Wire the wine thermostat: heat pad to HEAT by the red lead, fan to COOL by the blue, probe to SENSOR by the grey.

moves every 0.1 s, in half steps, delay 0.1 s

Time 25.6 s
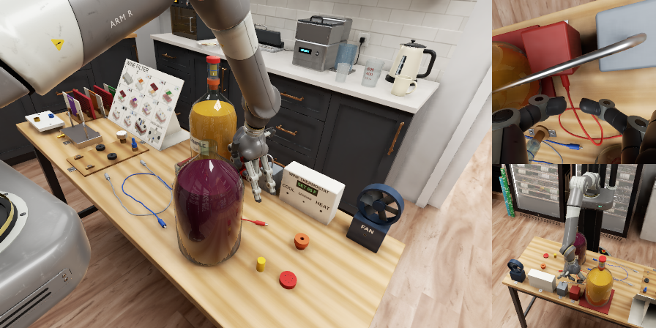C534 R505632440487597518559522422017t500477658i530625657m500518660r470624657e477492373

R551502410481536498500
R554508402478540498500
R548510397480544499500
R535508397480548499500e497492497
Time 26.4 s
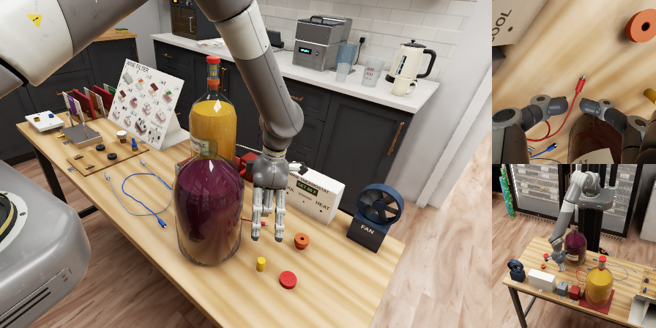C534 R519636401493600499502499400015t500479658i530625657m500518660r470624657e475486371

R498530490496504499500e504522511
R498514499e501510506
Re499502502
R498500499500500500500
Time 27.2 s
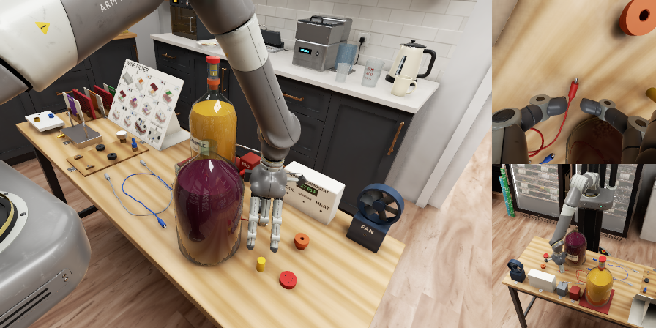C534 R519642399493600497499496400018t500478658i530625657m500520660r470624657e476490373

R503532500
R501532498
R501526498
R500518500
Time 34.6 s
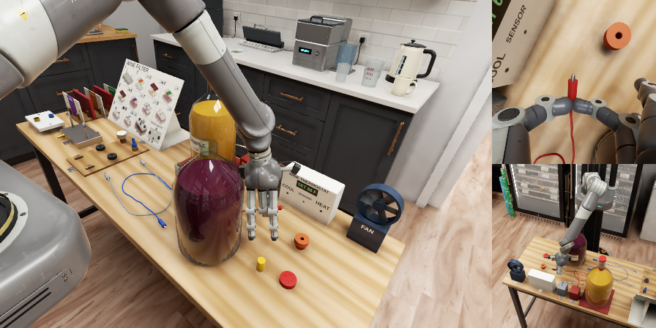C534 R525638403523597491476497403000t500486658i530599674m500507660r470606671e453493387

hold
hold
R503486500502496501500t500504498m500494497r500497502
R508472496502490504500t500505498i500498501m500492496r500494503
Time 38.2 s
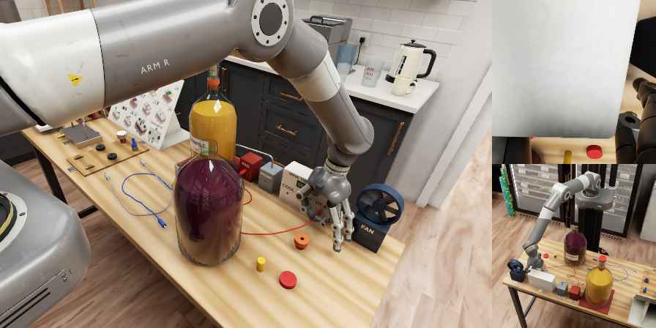C534 R558640397489599498569506428000t500486659i530597675m500507661r470597675e501509358

R506498505t500509495i500500501m500487492r500501500
R510498510t500514491i500503499m500479485r500503499
R516498516t500517489i500501499m500475481r500501499
R519496518i500499500m500474480r500499500
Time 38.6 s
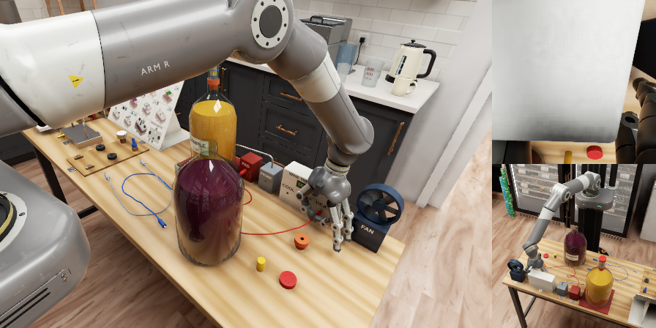C534 R558640398489599498569506428000t500486659i530598675m500507661r470598675e501509358

R521494522i500498501r500498501
R522494521t500517488
Ri500498501r500498501
hold
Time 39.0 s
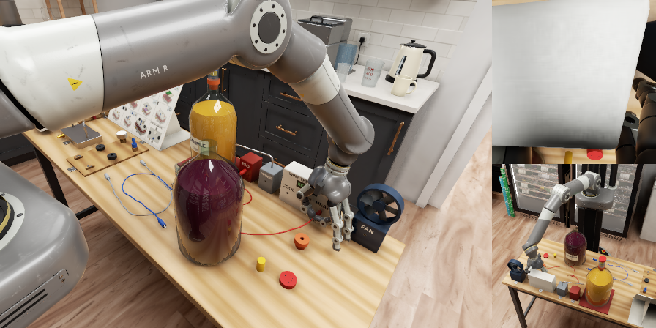C534 R558640398488599498569507428000t500486659i530596676m500507661r470596676e501511358

hold
R523494522
R525494523
hold
R520496519
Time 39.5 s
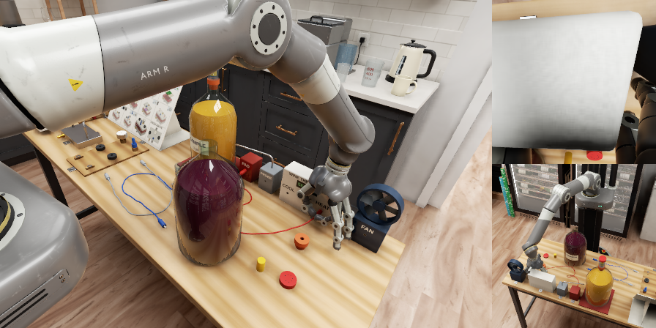C534 R559640399489599498569507428000t500487659i530595676m500507661r470595676e501512359

hold
hold
R511496509
R504496501
R501498496
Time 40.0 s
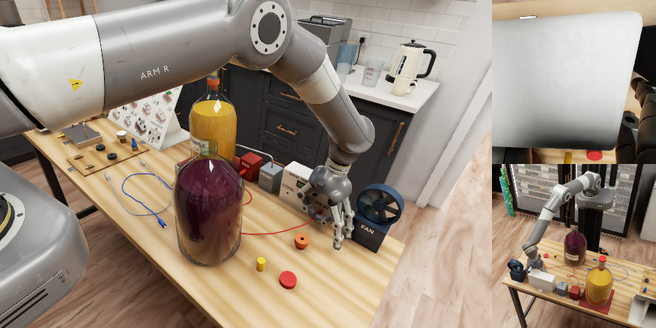C534 R559640399489599498569506428000t500487659i530595676m500507661r470595676e501511358

R501498496
hold
R500500497
hold
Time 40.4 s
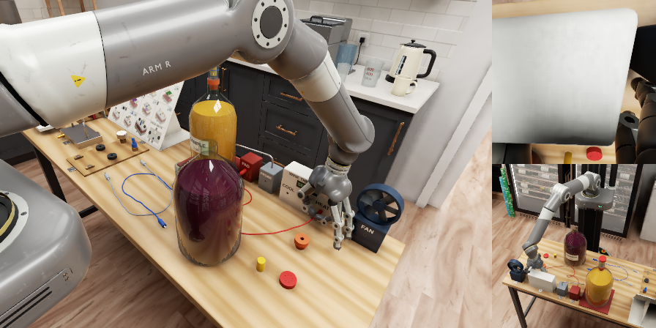C534 R559640399489599499569506428000t500486659i530595676m500507661r470595676e501510358

hold
Rt500515490i500503499m500477483r500503499
Rt500505494i500514492m500492491r500514493
Rt500493499i500521488m500509497r500521487
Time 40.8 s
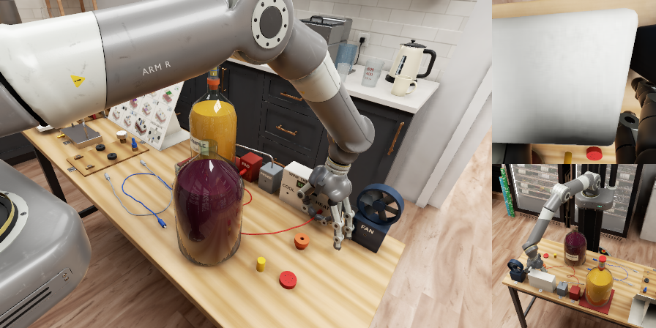C534 R559640399489599498569506428000t500486659i530597676m500507661r470596676e501510358

Rt500489501i500521487m500516499r500523484
R500498497t500487502i500517487m500517501r500517487
Rt500492500i500510492m500510502r500511492
Rt500497499m500503501r500504497
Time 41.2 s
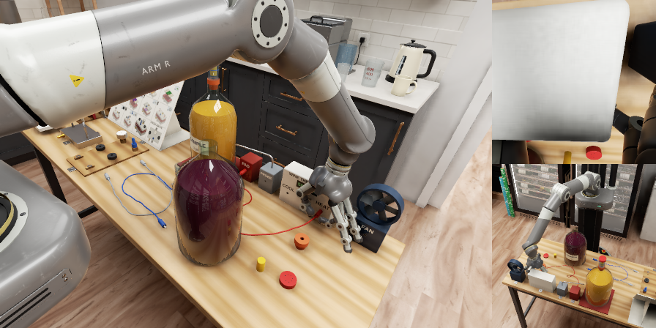C534 R559640398489599498569506428022t500476659i530620661m500522659r470621659e501509358

Ri500505496r500502499
R497490500
R491472498500498500500
R474454500499492502500
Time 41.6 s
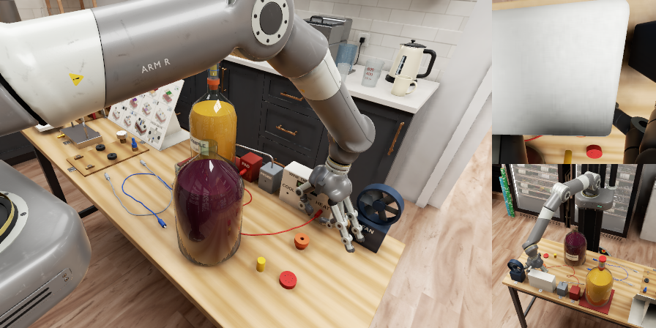C534 R559638398489599499569506428024t500475657i530624657m500523660r470625657e501509358

R449444502499482502500
R423446509497472500500
R402454513496466502500e454426509
R388464520495460503500e451436512
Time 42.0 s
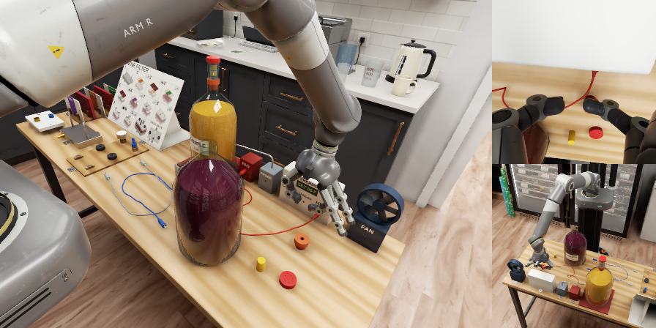C534 R546627399490599496580506440024t500475658i530625657m500523660r470625657e494494358

R386472525493456502500e446448518
R385476533493454502500
R384480537493452502500
R386486541493448499500
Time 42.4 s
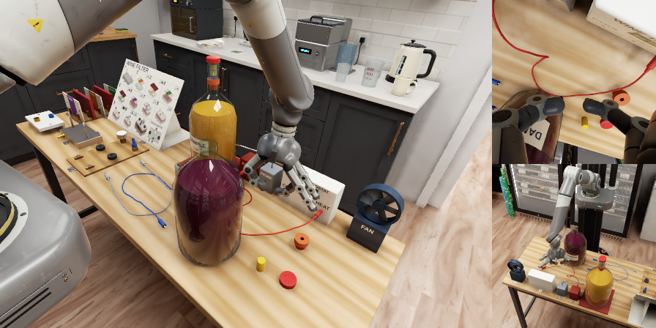C534 R520620405492599489595505470024t500475658i530625657m500523660r470625657e482481362

R388492545493446499500
R388500545494446498500
R386510541497444497500
R387520534501440496500
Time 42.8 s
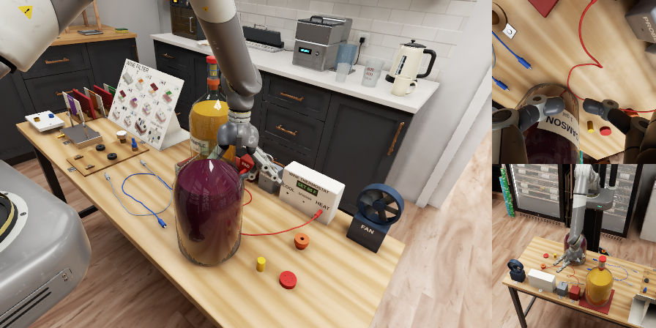C534 R496620414500599483599502511024t500475658i530625657m500523660r470625657e468476369

R394528525505436494500
R406536511509436495500
R422542498514438496500
R442548489517442498500
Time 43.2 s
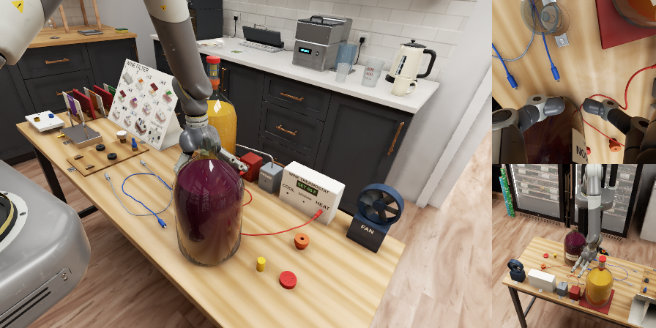C534 R474627419511599490582497557024t500475658i530625657m500523660r470625657e454474374

R459552484517452501500
R473550486513466503500
R486546491506482502500
R495532496503492503500
